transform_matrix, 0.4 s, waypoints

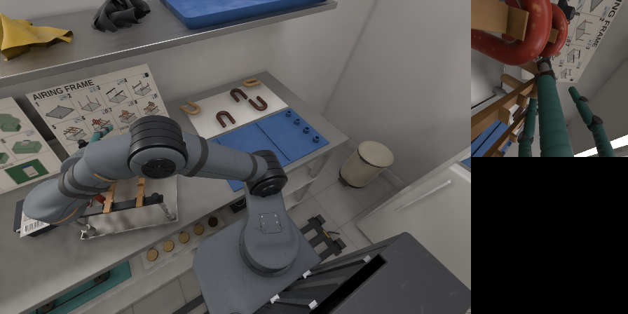R 557 271 190, 85 -29 -43, 48 75 45, 81. Base. Camera 4 132 669, 51 -30 -81, -50 -87 0
matrix: -0.197 0.481 0.854 0.557 0.590 0.754 -0.288 0.271 -0.783 0.447 -0.433 0.190; gripper: 0.081
base: 0.000 0.000 0.000

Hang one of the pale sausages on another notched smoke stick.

matrix: -0.198 0.481 0.854 0.557 0.590 0.754 -0.288 0.271 -0.783 0.447 -0.433 0.193; gripper: 0.071
